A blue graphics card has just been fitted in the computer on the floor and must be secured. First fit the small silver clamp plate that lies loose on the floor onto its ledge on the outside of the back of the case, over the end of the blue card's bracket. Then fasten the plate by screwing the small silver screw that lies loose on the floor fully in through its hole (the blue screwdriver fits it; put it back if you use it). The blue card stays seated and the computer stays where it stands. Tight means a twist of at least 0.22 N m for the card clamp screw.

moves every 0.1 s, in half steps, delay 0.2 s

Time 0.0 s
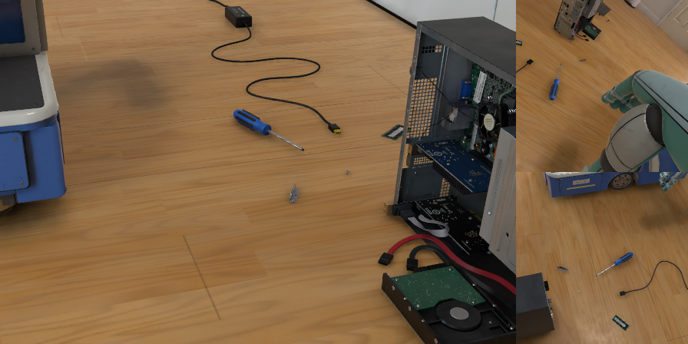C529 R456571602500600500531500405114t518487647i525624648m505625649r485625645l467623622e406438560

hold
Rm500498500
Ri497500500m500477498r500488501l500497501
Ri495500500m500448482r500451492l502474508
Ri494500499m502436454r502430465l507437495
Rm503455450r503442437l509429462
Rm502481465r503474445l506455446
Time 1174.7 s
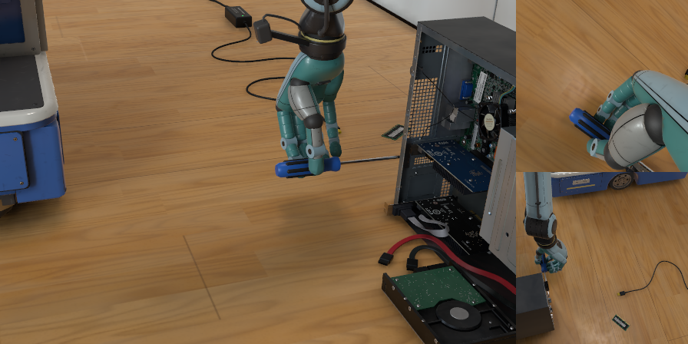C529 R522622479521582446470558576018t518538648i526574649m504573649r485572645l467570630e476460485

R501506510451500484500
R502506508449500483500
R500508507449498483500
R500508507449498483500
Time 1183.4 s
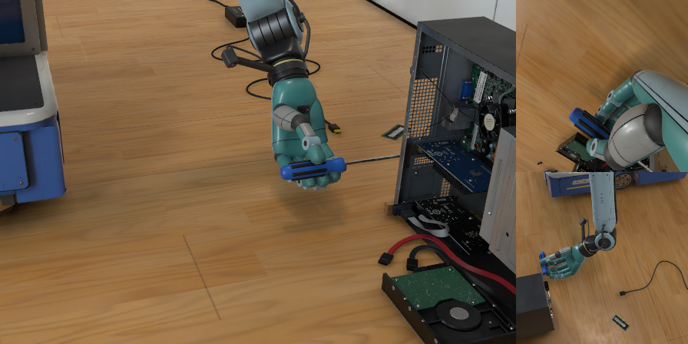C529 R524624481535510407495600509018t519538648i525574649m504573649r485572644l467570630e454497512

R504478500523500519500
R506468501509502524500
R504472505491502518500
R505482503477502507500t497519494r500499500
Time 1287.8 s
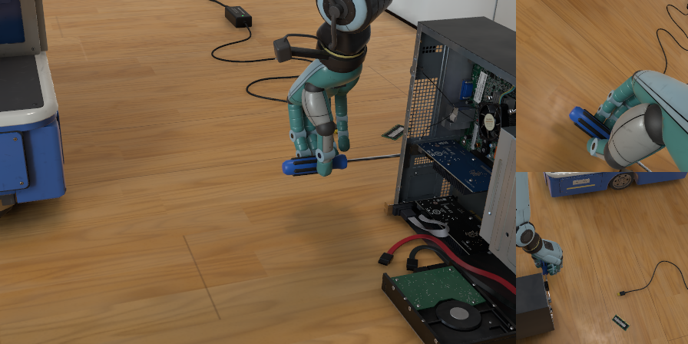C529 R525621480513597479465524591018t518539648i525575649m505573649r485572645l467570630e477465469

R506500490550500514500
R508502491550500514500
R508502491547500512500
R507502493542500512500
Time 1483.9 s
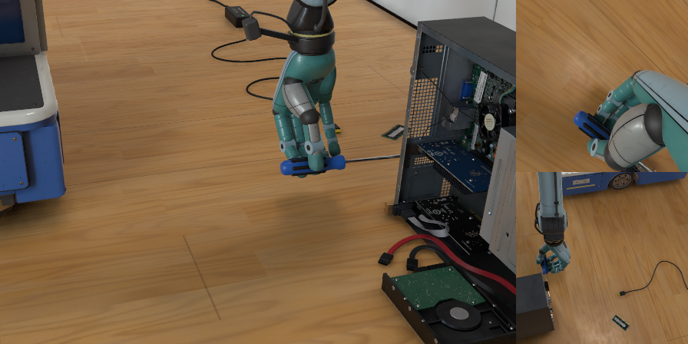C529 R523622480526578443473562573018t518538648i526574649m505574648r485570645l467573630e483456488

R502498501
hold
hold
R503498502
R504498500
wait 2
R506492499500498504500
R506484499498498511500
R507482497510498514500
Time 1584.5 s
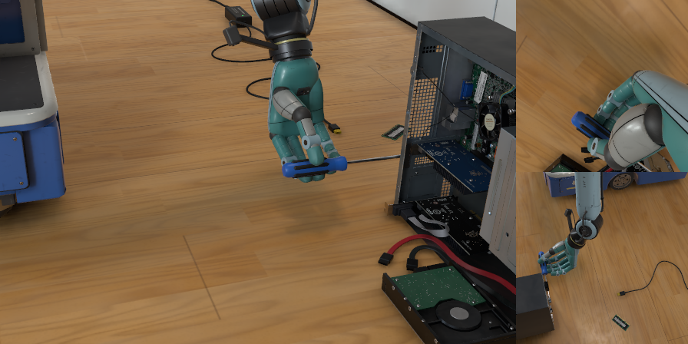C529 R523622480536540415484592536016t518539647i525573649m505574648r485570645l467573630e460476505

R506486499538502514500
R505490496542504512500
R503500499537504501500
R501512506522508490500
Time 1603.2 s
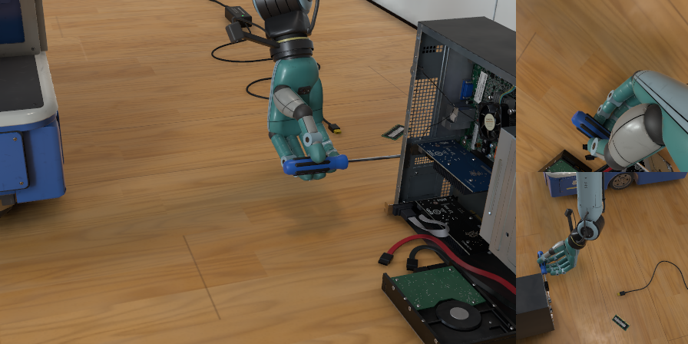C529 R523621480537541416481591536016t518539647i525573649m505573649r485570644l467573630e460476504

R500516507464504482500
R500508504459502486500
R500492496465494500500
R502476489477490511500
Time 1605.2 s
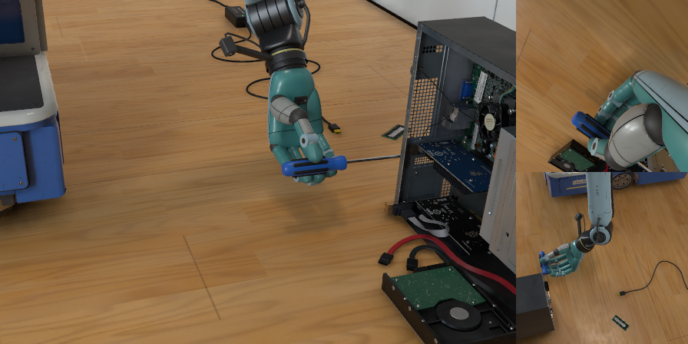C529 R523623481537519409491598516016t518539647i524573648m506574648r485570645l467573630e454490510

hold
hold
R502492497498498503500e499498497
R503486495499496509500
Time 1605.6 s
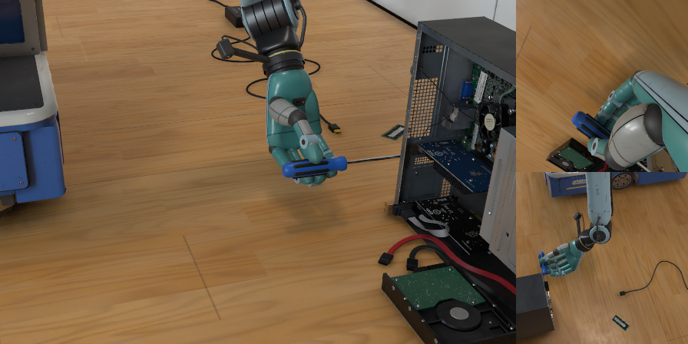C529 R523623480539518410491598516016t518539647i524573648m506574648r485570645l467573630e454490510

R503482495510496514500
R503484495526498516500
R502486497537500516500
R504490498543502515500
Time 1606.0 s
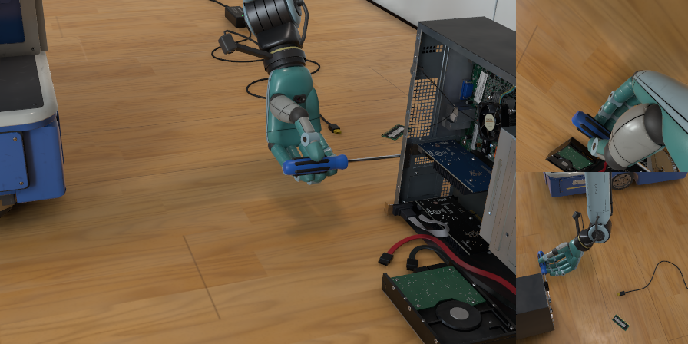C529 R523621480539524411485597519016t518539647i524573648m506574648r485570645l467573630e456485509

R501504503537506501500
R499520509525510487500
R498526511503510480500
R499522509479508480500
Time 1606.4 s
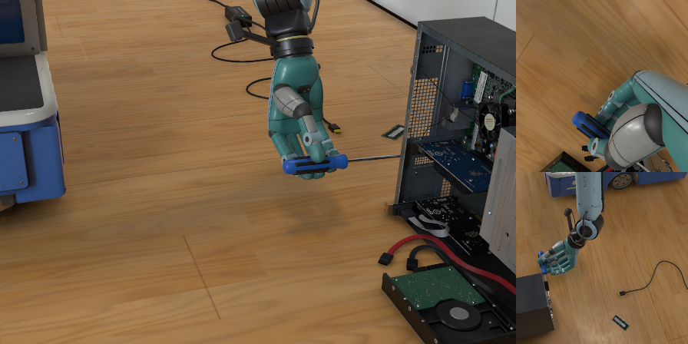C529 R523621480537541416481591536016t518539647i524573648m506574648r485570645l467573630e460476505

R500514507464504482500
R501510506459502486500
R502498501466498493500
R501490498477496502500
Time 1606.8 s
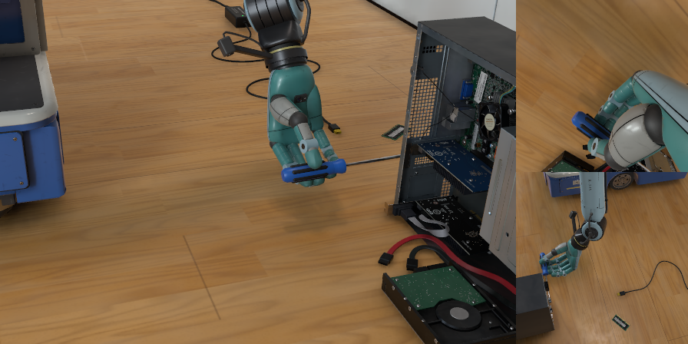C529 R523624481537527411493596526016t518539647i524573648m506574648r485570645l467573630e454487508

R502486497
R501490498494496506500
hold
hold
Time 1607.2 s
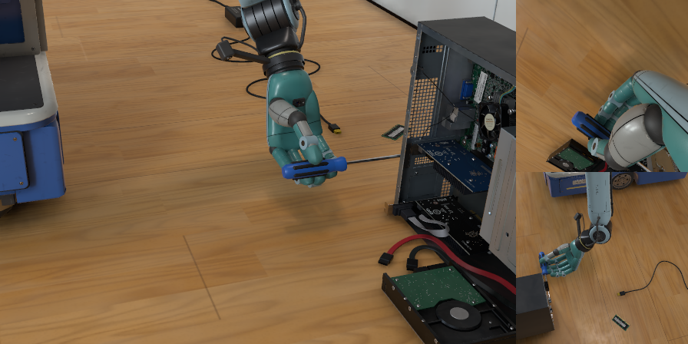C529 R523623480538518409491598516016t518539647i524573648m506574648r485570645l467573630e453490509

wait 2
R501494494499496502500
R503490488501492506500
R504488486513492510500
R504488490527494514500
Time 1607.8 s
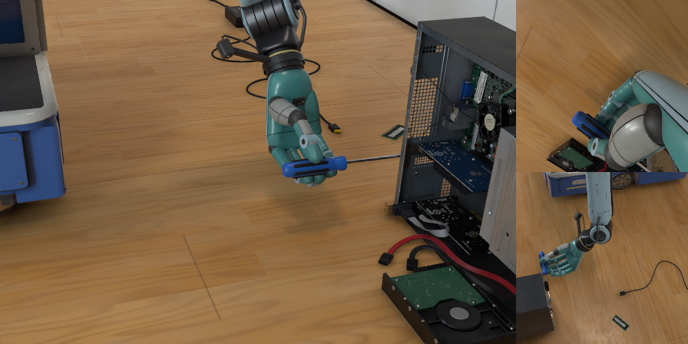C529 R523622480539518410490598515016t518539647i524573648m506574648r485570645l467573630e454489509

R504488493537498516500
R502490497543502515500
R501500510535510505500
R499510521522518495500e501490491
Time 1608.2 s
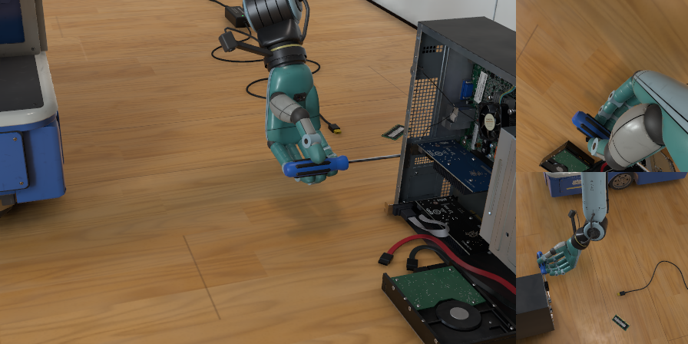C529 R523621479541532414483595527016t518539647i524573648m506574648r485570645l467573630e459479505

R498516522498518487500
R499514516479512485500
R500512512465506485500
R501508506459502486500
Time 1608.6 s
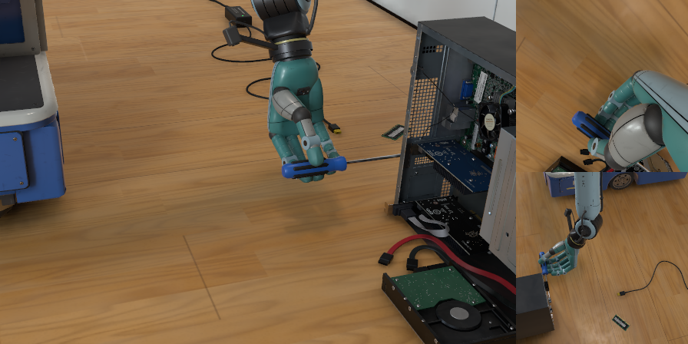C529 R523623481535539415487592537016t518539647i524573648m506574648r485570645l467573630e458480505

R501500498466496493500
R501494491477492500500
R501492491489490503500
R501494494
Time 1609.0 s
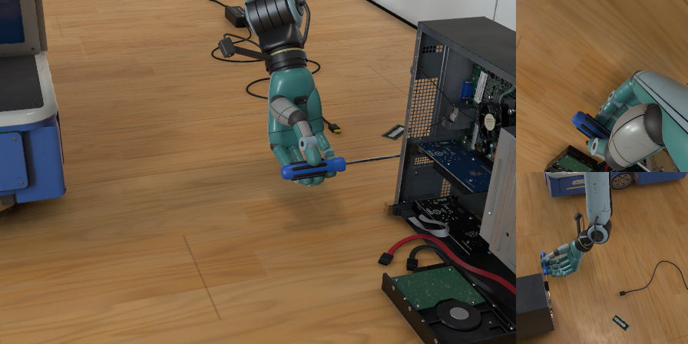C529 R523624481536521409493598519016t518539647i524573648m506574648r485570645l467573630e453491509

Rt501522492i501485495m500495498r500497499
hold
hold
hold
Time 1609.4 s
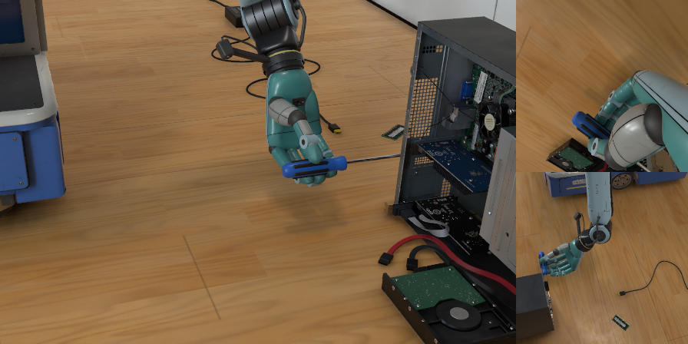C529 R523623480539518410491598516016t518539647i525573649m506574648r485570645l467573630e453490509

R500502507499506497500
R499506513503510495500
R499504513514510499500
R500498507530506504500
R500492500541502509500
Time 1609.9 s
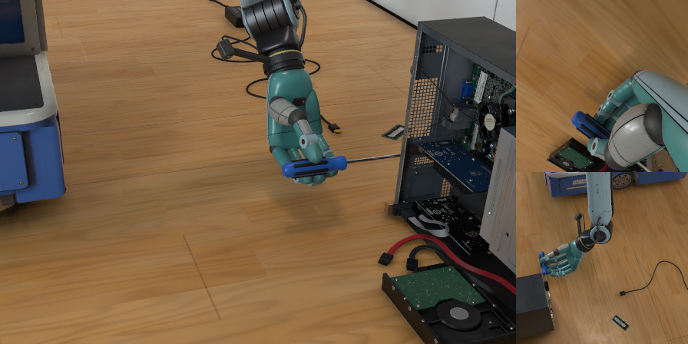C529 R523623481537518409493598517016t518539647i525573649m506574648r485570645l467573630e453491510

R500488496544498513500
R503484483531490514500
R504480474514482516500
R506486475492484509500
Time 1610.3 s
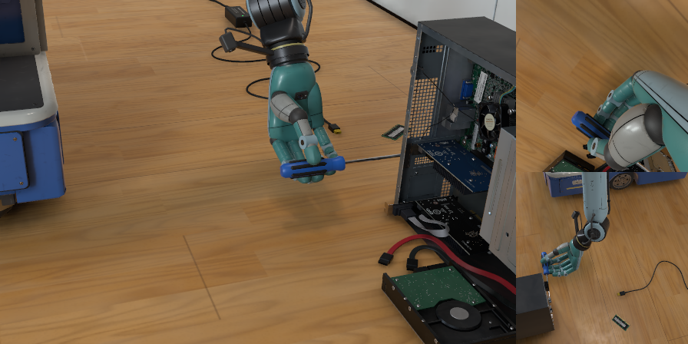C529 R523623482535537414489593535016t518539647i526573649m506574648r485570645l467573630e458479505

R502494485474488500500
R500504496463494491500
R498508503459498486500
R497514517470508484500
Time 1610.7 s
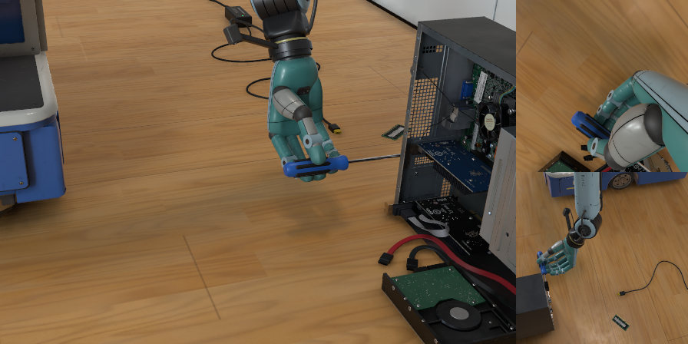C529 R524621479540535415482593531016t518539647i526573649m506574648r485570645l467573630e458480505

R496516526484518483500
R497510524508518491500e489520507
R498502515526512500500e509468489
R500494504538504507500
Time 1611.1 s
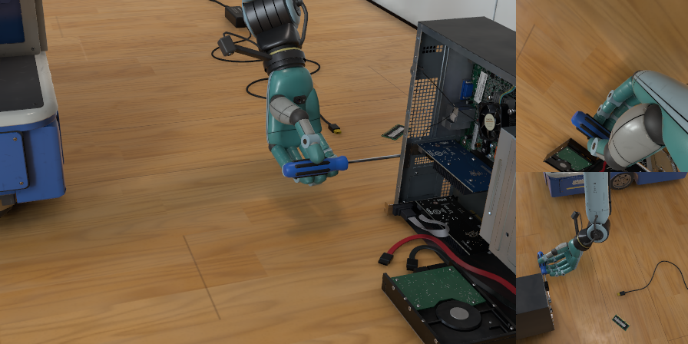C529 R523623481538520410491598517016t518539647i526573649m505574648r484570645l467573630e453490509

R501492498543500510500
R503496488534492507500
R503500480521486501500
R503506480496486495500
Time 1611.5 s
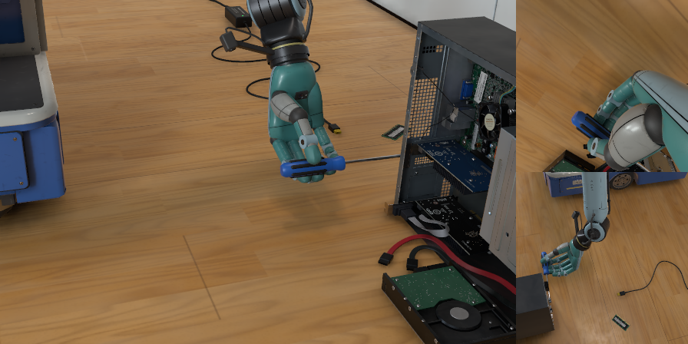C529 R523623482535537414489593535016t518539647i526573649m506574648r484570645l467573630e457480505

R502508489477492491500
R499510497463496487500r501496498
R499506502459500486500
R500498504466502493500e486560534
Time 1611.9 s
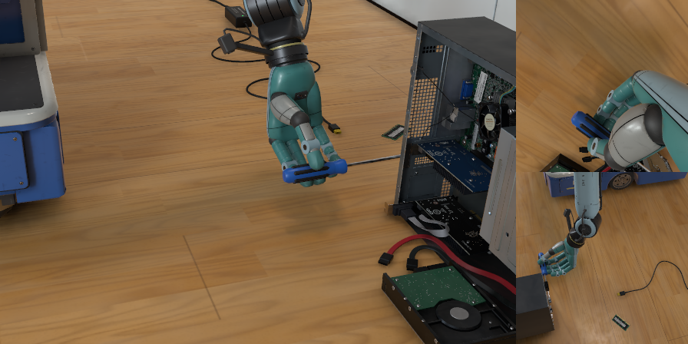C529 R523624480540535415489594533016t518539647i526573649m506574648r485570645l467573630e454483505

R499490509476506501500e508528529
R499488509r501495498
hold
hold
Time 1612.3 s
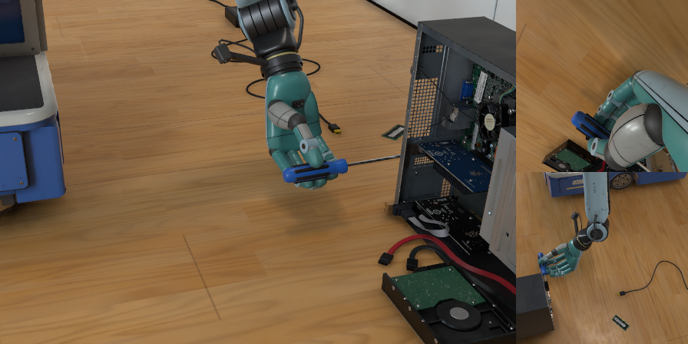C529 R523623480540519410492598517016t518539647i526573649m506574648r485570645l467573630e453490509

hold
hold
R500492500499498506500
R501486498500498512500
R502482497512498515500
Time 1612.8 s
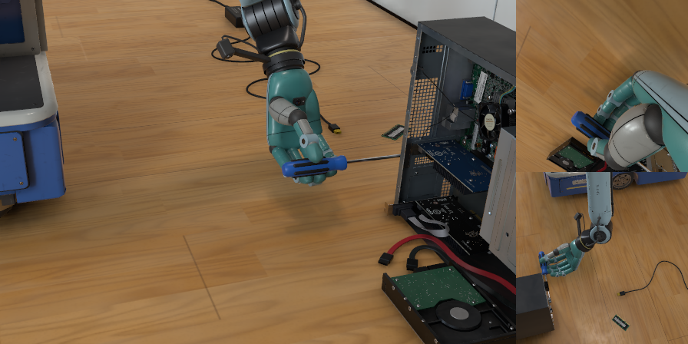C529 R523622481539518409491598515016t518539647i526573649m506574648r486570645l467573630e454490510

R502484497526500516500
R502486497537502516500
R502488497543502515500
R502490497533502511500
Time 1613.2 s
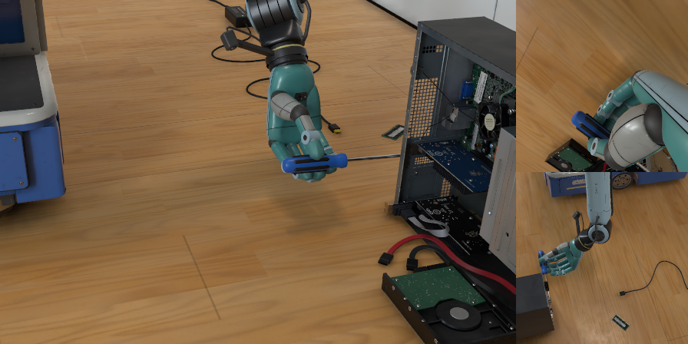C529 R523621481538526411484596522016t518539647i526573649m506574648r486569644l467573630e458482508

R502494497
R501500498496500500500
R500504500476500493500
R498508503462498489500
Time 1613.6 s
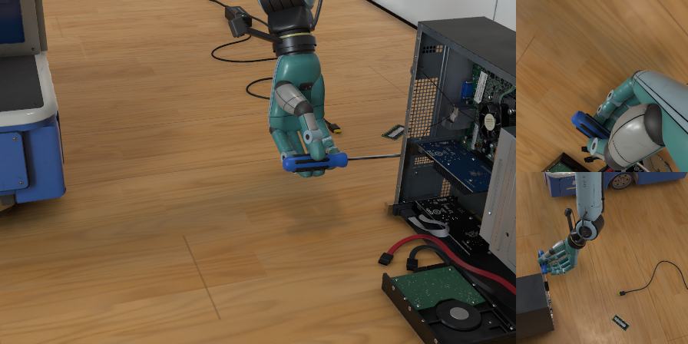C529 R523620480536542417479591537016t518539647i526573649m506574648r486569644l467573630e462474504

R498510503458498484500
R498514503468500483500
R497516505483502482500
R498514503
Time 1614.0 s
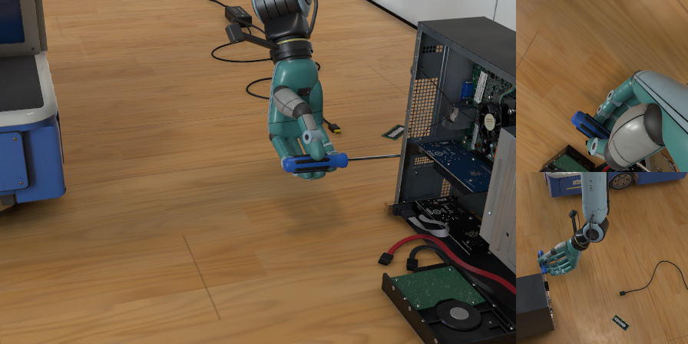C529 R523621480538525411484597520016t518539647i526573649m506574648r486569644l467573630e457486509

R498508503
R499504502
R499502502501498498500
R500500500
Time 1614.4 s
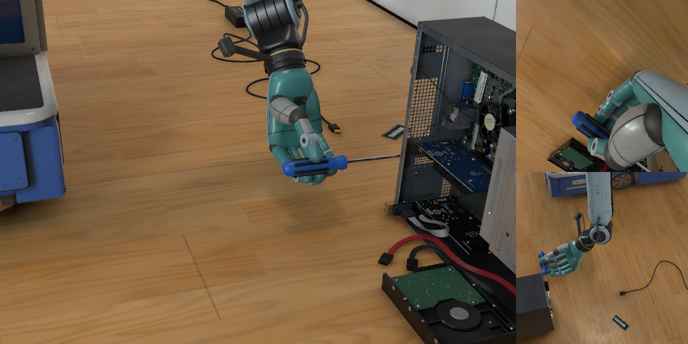C529 R523622481538518409490598516016t518539647i526573649m506574648r486569644l467573630e454490510

hold
hold
hold
R503500502
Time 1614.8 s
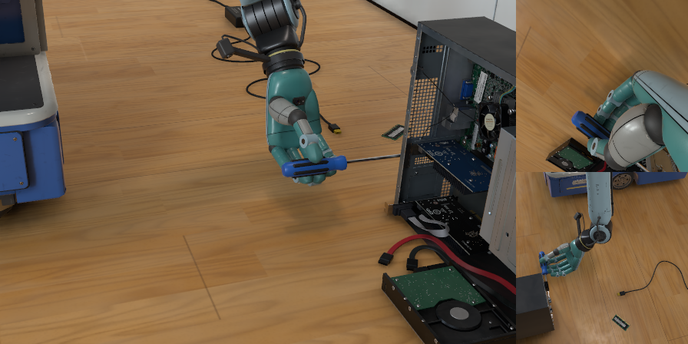C529 R523622481539518410491598516016t518539647i526573649m506574648r486569644l467573630e454489510

hold
hold
hold
R505504496501498494500
R504510493500496488500
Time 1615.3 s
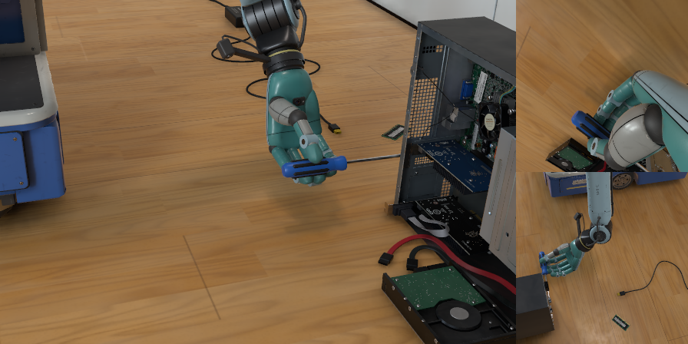C529 R523623481539518410491598516016t518539647i526573649m506574648r486569644l467573630e454490510

R504514493490496486500
R504512498476498485500t501522492i498484494m500496499r500496498
R504510500465500485500e470592519
R502506504461502488500e473598521
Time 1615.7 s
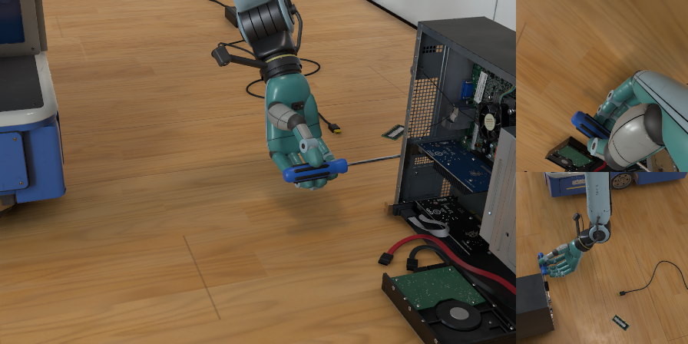C529 R524624480541513410496599512016t519539647i525573649m506574648r486569644l467573630e452494510

R502490508466504498500r500497499
R501476514477506511500
R502470513497506517500
R504476509514504516500
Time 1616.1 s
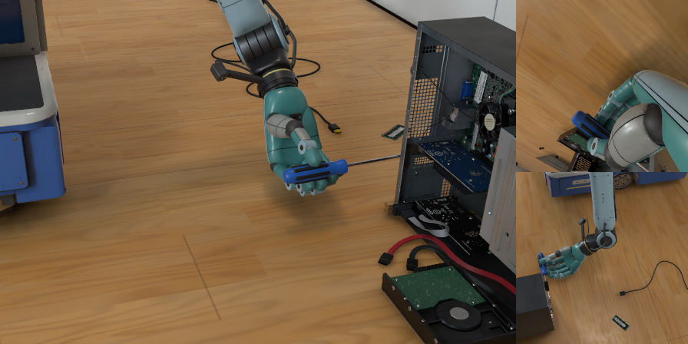C529 R523623480539495408498600494016t518539647i524573649m505574649r485569644l467573630e449506513

R504482505526504511500
R504490500530502509500
R506504494527498498500
R505518489518492485500
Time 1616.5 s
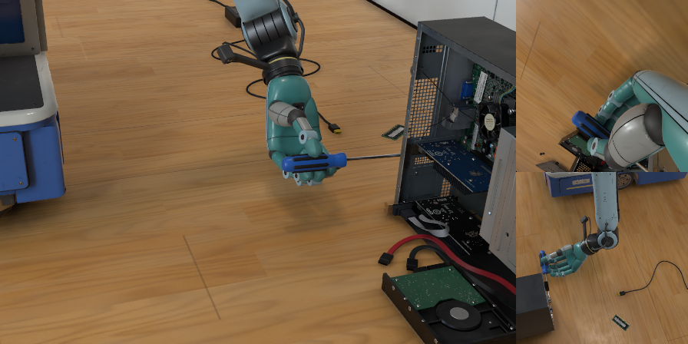C529 R523621481538506408490599503016t518539647i524573649m505574649r485569644l467573630e454496513

R504522490503492480500
R504518493488496481500
R506512499476498485500
R503506502471500487500e466586510
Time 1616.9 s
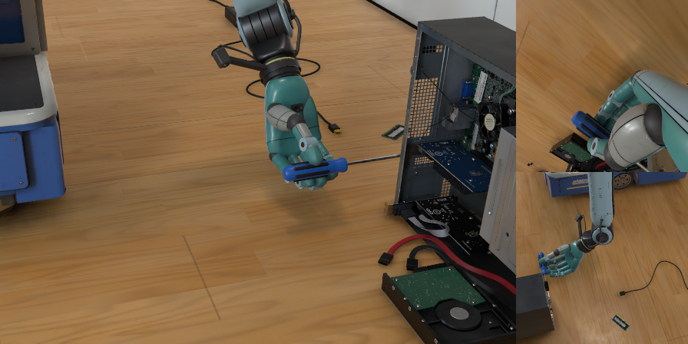C529 R523624480541508409497600508016t518539647i524573649m505574649r485569644l467573630e453495511

R501496506474502496500
R502488508482504503500
R502486508491504506500
hold
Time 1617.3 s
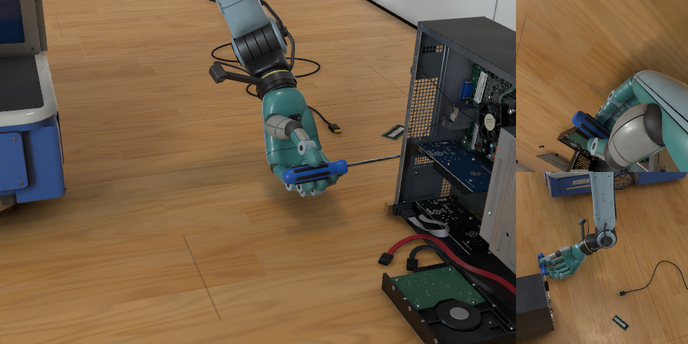C529 R523624480540495409500600494016t518539647i524573649m505574649r485569644l467573630e449506513

hold
hold
hold
R502490504498502503500
R503484507498506508500
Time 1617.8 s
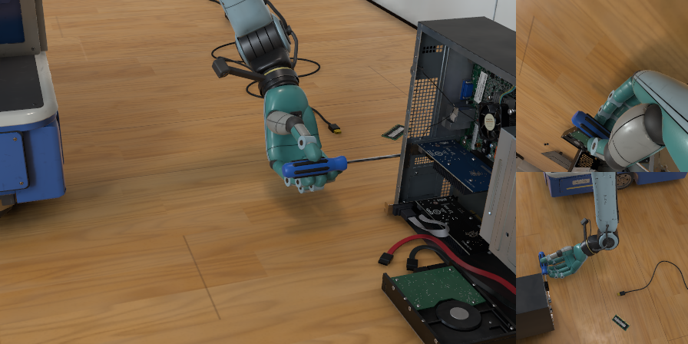C529 R523623481539494408498600493016t518539647i524573649m505574649r485569644l467573630e450506513

R504482509508506510500
R503484507520506510500
R505486503529504511500
R506490499531502507500
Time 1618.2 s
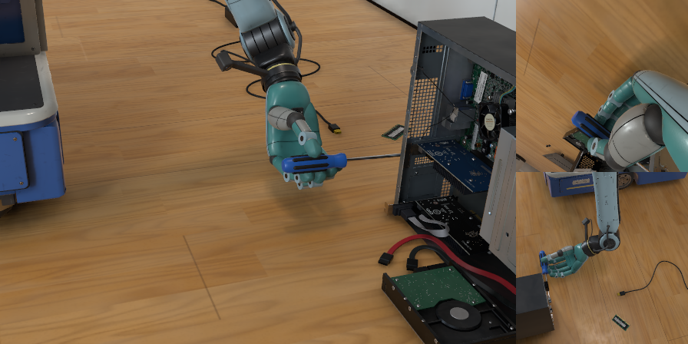C529 R523621481537498407493600495016t518539647i524573649m505574649r485569644l467573630e452502514

R505504491527496498500
R505516484518490485500
R507520485503488480500
R505518491487492483500
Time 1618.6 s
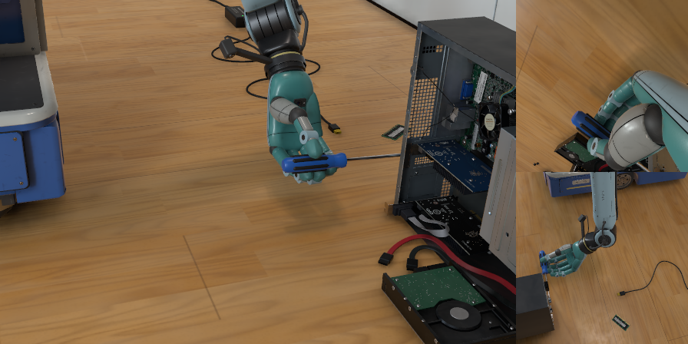C529 R523622481538511408492599509016t518539647i524573649m505574649r485569644l467573630e457492512

R504512498476496485500
R503506502470500488500
R503490511474506500500t500522492m500495498r500498499
R501476517481512512500
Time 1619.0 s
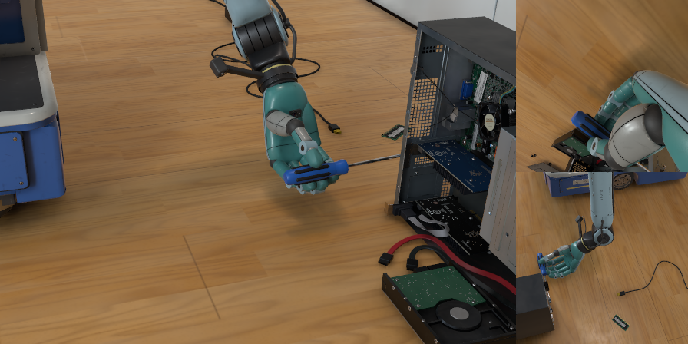C529 R524624479542500409500600500016t518539647i524573649m505574649r485569644l467573630e452500512

R501472517499512516500
R502478513514508516500
R503484507526504511500
R504488500530502509500
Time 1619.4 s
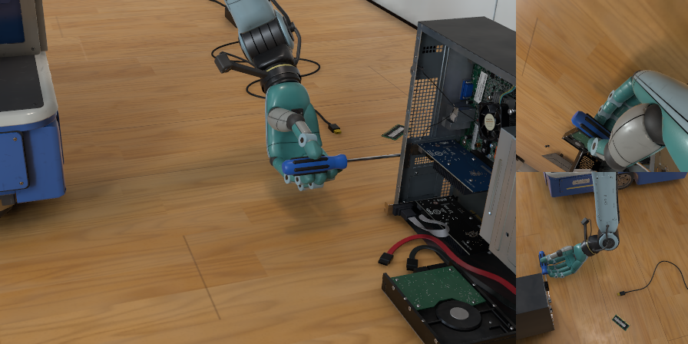C529 R523622481537498407493600495016t518539647i524573649m505574649r485569644l467573630e452502514

R506492490525494506500
R507496481515488502500
R506500483499486497500
R505504489484490492500
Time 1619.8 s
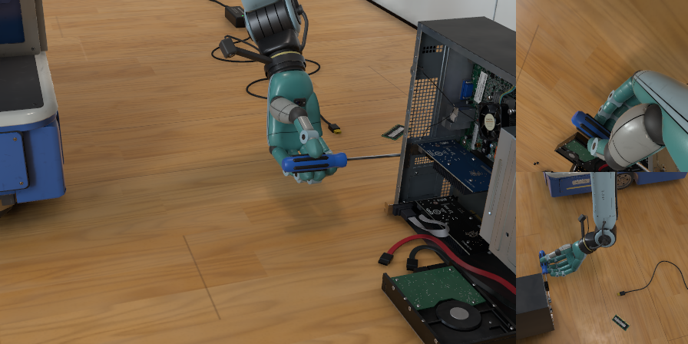C529 R523621480539512409489599508016t518539647i524573649m505574649r485569644l467573630e458490513

R505506496474494489500
R503506502471498487500
R502506508477504488500
R501508514487508487500
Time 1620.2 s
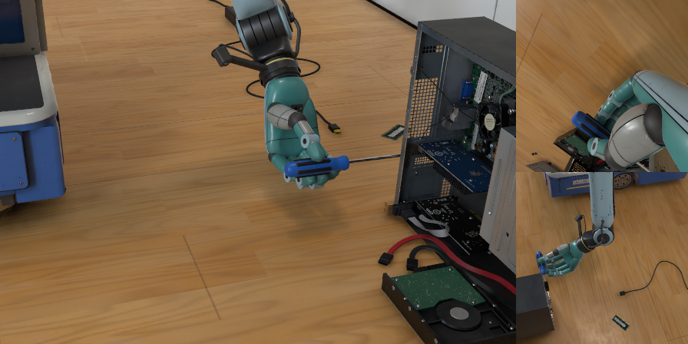C529 R524622479543501410493600498016t518539647i524573649m505574649r485569644l467573630e454497513

R502506513
hold
Ri500484495r500499500
hold
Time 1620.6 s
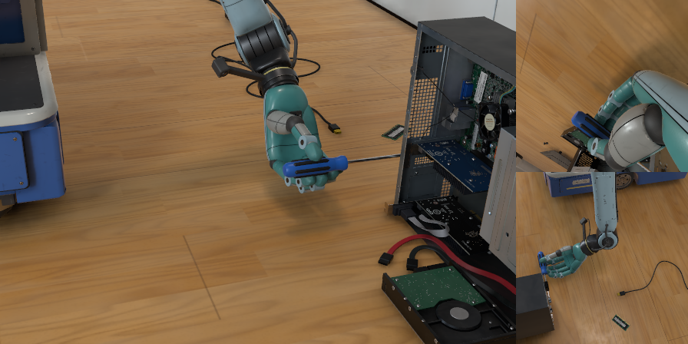C529 R523623480540494408498600492016t518539647i524573649m505574649r485570644l467573630e450505513

hold
R503500511501506498500
R501502517504510498500
R501502517512510500500
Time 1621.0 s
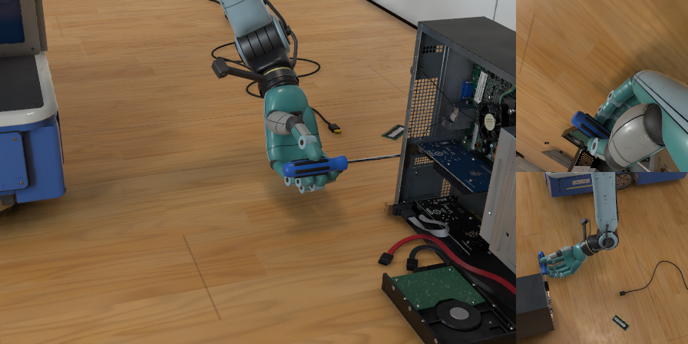C529 R523623480539494408498600492016t518539647i525573649m505574649r485570644l467573630e450506513

R503496511521506504500
R504492505529504506500e535422496
R504490500532500508500
R506486487524490510500
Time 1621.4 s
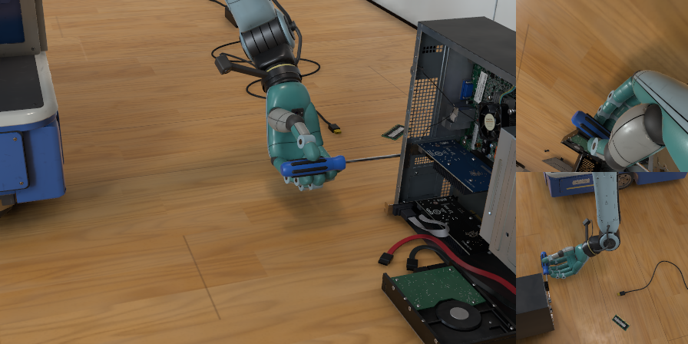C529 R523623482535502406497600501016t518539647i525574649m505574649r485570644l467573630e452501514

R507484474513480510500
R506488475495482504500
R505496484482488498500
R504502493472494492500
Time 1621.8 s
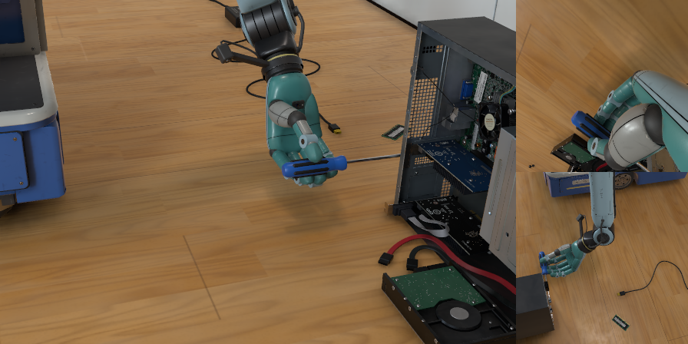C529 R524622480541512410492599509016t518539647i525573649m505574649r485570644l467573630e456491512

R504506500469498490500
R502508515477510488500
R499508528488520488500
R498504529506518494500
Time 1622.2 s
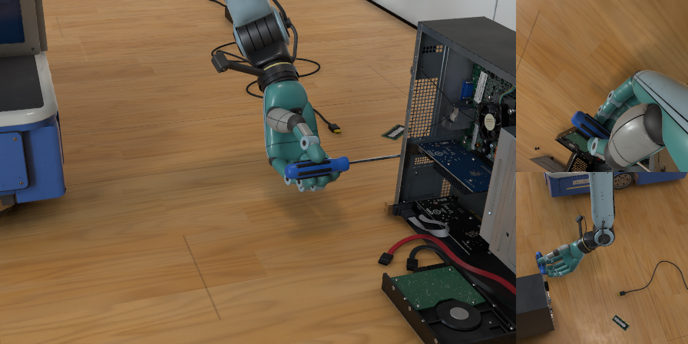C529 R524622479543497410496600495016t518539647i525574649m505574649r485570644l467573630e451502512

R500498519519512500500
R501494510527504505500
R502490504531502507500
R504482498522498514500
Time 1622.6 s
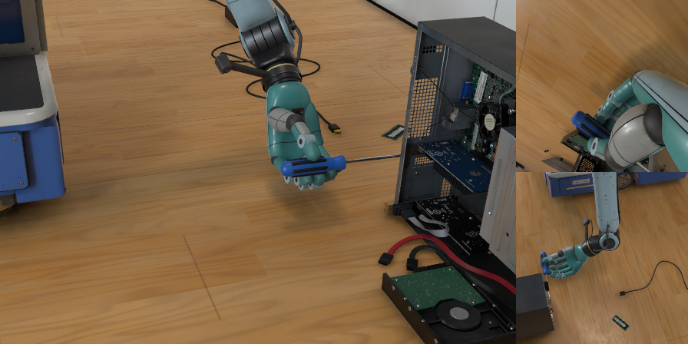C529 R523623482535502406497600501016t518539647i525573649m505574649r485570644l467573630e452502514

R505476491511496516500
R505482491494494513500
R503490495482496503500
R503500499472496497500
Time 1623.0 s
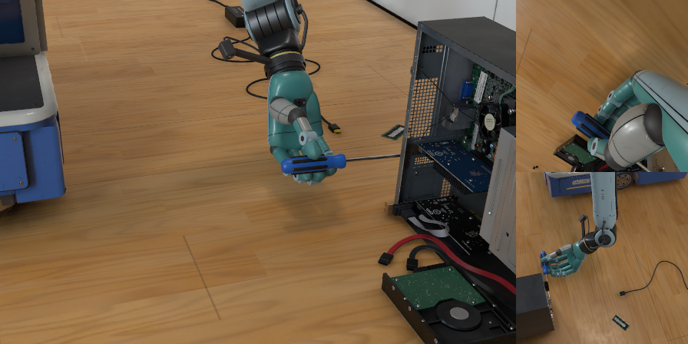C529 R523621481536512408490599509016t518539647i525573649m505574649r485570644l467573630e456492513

R502504501469498490500
R503510499477496488500
R502514497488496485500
R502512497
